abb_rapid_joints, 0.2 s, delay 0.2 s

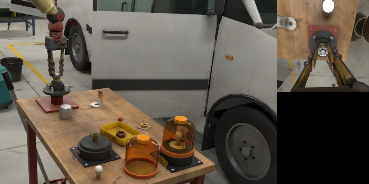R joints -28 4 31 97 0 48 -82, 490 245 173, 0 0 -100, -94 -35 0, 31. Torso joints 247. Camera 378 -1473 723, 28 89 -35, 96 -27 7
MoveAbsJ [-28.0,4.4,31.1,96.7,-0.2,47.5,-82.4], vmax, fine, tool0;
g_MoveTo 31.0;
Set_torso [246.9];

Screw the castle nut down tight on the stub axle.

MoveAbsJ [-27.9,4.1,31.2,96.9,-0.3,46.9,-30.0], vmax, fine, tool0;
g_MoveTo 20.3;
